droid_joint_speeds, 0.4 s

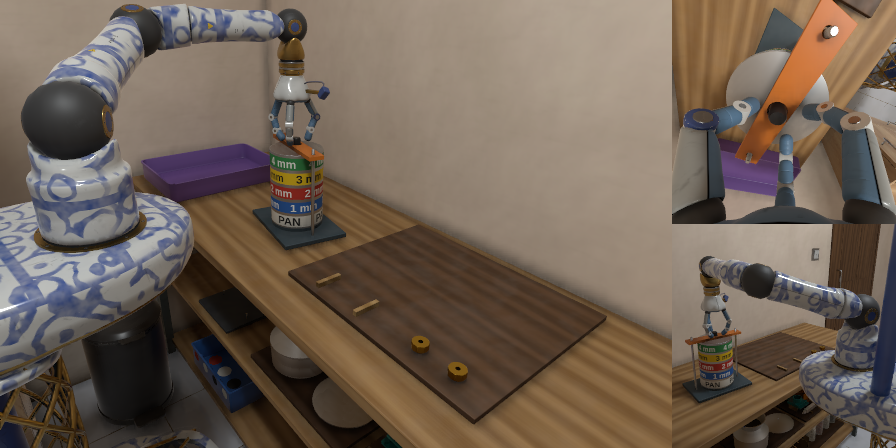R joints -53 72 -86 79 71 90 172, 589 121 245, -1 -2 -100, -95 30 0, 51, tips 0 -39 146, 24 18 145, -25 18 145. Torso joints 575. Base. Camera -156 -725 553, 66 61 -43, 69 -72 3

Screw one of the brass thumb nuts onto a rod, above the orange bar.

[0.04, -0.19, -0.08, 0.08, -0.18, 0.07, -0.56, 0.67, 0.000, 0.027, 0.001, -0.009, -0.013, 0.002, 0.009, -0.011, 0.002, -0.003, 0.000, 0.000, 0.000]
